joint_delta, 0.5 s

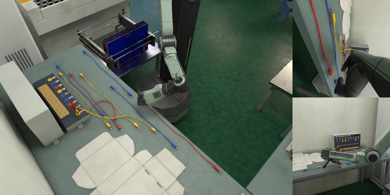R joints -58 29 67 -61 -105 27, 506 316 810, 0 -79 -62, 100 0 0, 12, tips 22 34 128, 23 78 130, 8 52 90, -14 49 80. Torso joints 595. Base. Camera 999 916 1761, -41 -48 -78, -76 66 0

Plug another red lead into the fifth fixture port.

R501498436508538555498t500502500i501498500m500500500r500500500
